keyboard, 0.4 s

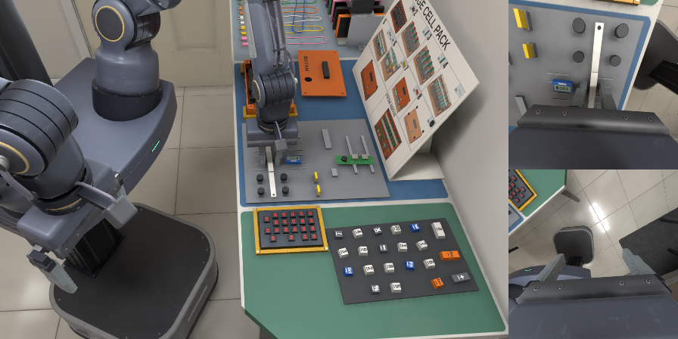R -210 500 275, 0 100 0, -40 0 -92, 110. L 43 754 646, 0 100 0, -100 0 -7, 24. Base. Camera 777, 1 77 63, 100 -1 0

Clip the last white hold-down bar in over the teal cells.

L> x24
